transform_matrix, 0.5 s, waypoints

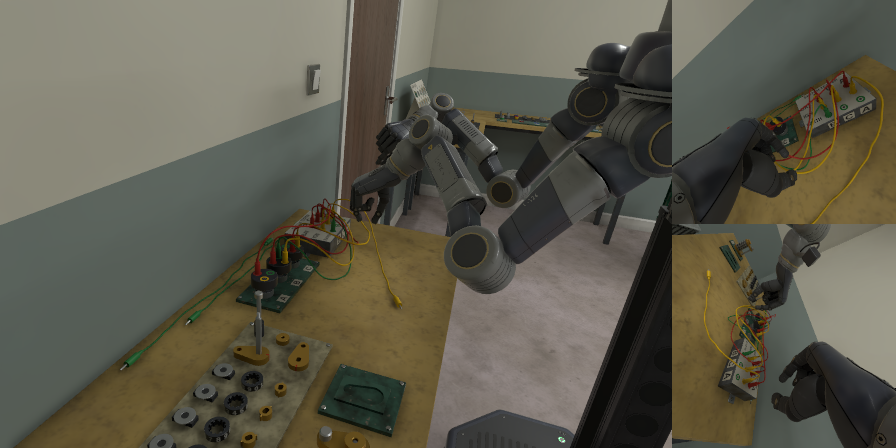R 569 -222 1006, 57 19 -80, 14 94 31, 8, tips 15 30 124, 15 63 125, 6 44 74, -10 40 66, -22 39 60. L 531 42 943, 1 -5 -100, -99 -16 -1, 10, tips 15 -29 125, 16 -64 125, 7 -44 75, -10 -40 66, -21 -39 59. Base. Camera 309 956 1333, 28 -87 -40, -94 -33 6
right matrix: -0.812 0.136 0.568 0.569 0.288 0.939 0.187 -0.222 -0.508 0.315 -0.802 1.006; gripper: 0.008; thumb: 0.015 0.030 0.124; index: 0.015 0.063 0.125; middle: 0.006 0.044 0.074; ring: -0.010 0.040 0.066; little: -0.022 0.039 0.060
left matrix: 0.155 -0.988 0.014 0.531 -0.987 -0.156 -0.049 0.042 0.050 -0.007 -0.999 0.943; gripper: 0.010; thumb: 0.015 -0.029 0.125; index: 0.016 -0.064 0.125; middle: 0.007 -0.044 0.075; ring: -0.010 -0.040 0.066; little: -0.021 -0.039 0.059
base: 0.000 0.000 0.000

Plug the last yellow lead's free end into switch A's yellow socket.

right matrix: -0.814 0.135 0.565 0.516 0.287 0.939 0.189 -0.207 -0.505 0.316 -0.803 1.026; little: -0.021 0.039 0.060
left matrix: 0.458 -0.889 0.014 0.437 -0.889 -0.458 0.001 0.137 0.005 -0.013 -1.000 0.912; thumb: 0.015 -0.030 0.124; index: 0.015 -0.064 0.125; middle: 0.006 -0.043 0.075; little: -0.022 -0.039 0.059
